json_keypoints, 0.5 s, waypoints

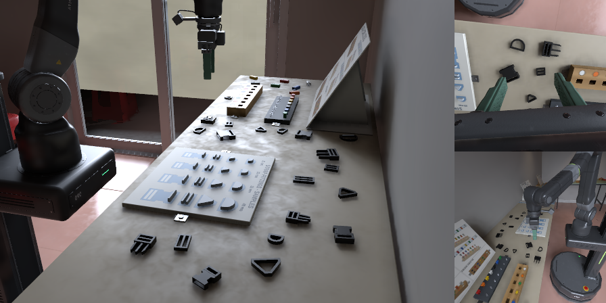R 388 317 174, -1 0 -100, -17 99 0, 72. Base. Camera 737 -823 457, -23 88 -41, 97 25 0
{"arm": {"points": [389.1, 317.4, 293.9, 396.2, 271.8, 174.0, 380.6, 362.3, 173.8]}, "base": [0.0, 0.0, 0.000]}

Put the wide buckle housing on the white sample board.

{"arm": {"points": [464.1, 264.4, 164.7, 484.4, 228.0, 44.6, 444.0, 300.9, 44.7]}}
